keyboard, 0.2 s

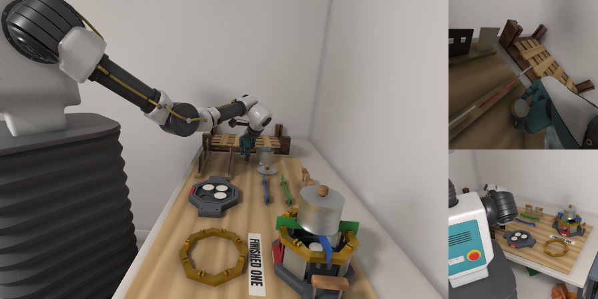R 94 361 906, 0 100 0, -25 0 97, 26, tips 15 18 125, 15 76 125, 6 43 74, -10 40 66, -22 39 59. Base. Camera 391, 0 35 94, 100 -1 0

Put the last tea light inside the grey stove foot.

> x6 thumb 0 3 0 index 0 -4 0
